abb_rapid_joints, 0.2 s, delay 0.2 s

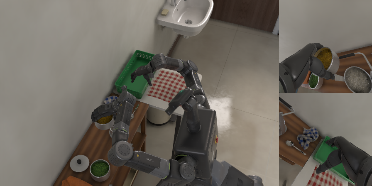R joints 80 68 -28 122 76 -103 41, 456 -329 173, 0 0 -100, 100 0 0, 96, tips 15 -12 123, 21 106 124, 4 106 125, -13 107 122, -28 104 102. L joints 130 15 -92 95 71 -97 93, 559 16 205, 14 4 -99, -95 -29 -14, 96, tips 16 9 123, 21 -111 120, 4 -109 125, -13 -108 121, -28 -104 102. Torso joints 146. Base. Camera 34 998 1656, 21 -63 -75, -95 -31 -1
T_ROB_R: MoveAbsJ [79.6,67.9,-27.7,122.3,75.8,-103.4,41.4], vmax, fine, tool0;
T_ROB_R: g_MoveTo 96.0;
T_ROB_R: Set_thumb [14.9,-12.0,123.1];
T_ROB_R: Set_index [21.1,105.7,124.2];
T_ROB_R: Set_middle [3.9,106.3,125.3];
T_ROB_R: Set_ring [-12.6,106.7,121.6];
T_ROB_R: Set_little [-28.2,104.4,102.2];
T_ROB_L: MoveAbsJ [130.1,15.0,-91.8,95.1,71.5,-97.1,93.1], vmax, fine, tool0;
T_ROB_L: g_MoveTo 96.0;
T_ROB_L: Set_thumb [15.8,9.4,123.1];
T_ROB_L: Set_index [21.2,-111.5,119.8];
T_ROB_L: Set_middle [3.9,-108.7,124.7];
T_ROB_L: Set_ring [-12.7,-107.9,121.1];
T_ROB_L: Set_little [-28.4,-104.4,102.2];
Set_torso [146.4];
Set_base [0.0,0.0,0.0];

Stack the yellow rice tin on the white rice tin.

T_ROB_R: MoveAbsJ [80.0,67.7,-27.6,122.3,75.8,-103.8,41.5], vmax, fine, tool0;
T_ROB_L: MoveAbsJ [131.4,10.9,-87.7,104.0,74.1,-96.3,95.9], vmax, fine, tool0;
T_ROB_L: g_MoveTo 89.5;
T_ROB_L: Set_thumb [10.9,-1.2,124.0];
T_ROB_L: Set_index [21.1,-102.3,122.9];
T_ROB_L: Set_middle [4.7,-97.7,126.1];
T_ROB_L: Set_ring [-11.8,-100.1,123.2];
T_ROB_L: Set_little [-28.4,-104.5,102.5];
Set_torso [145.2];
Set_base [-0.2,0.2,0.0];
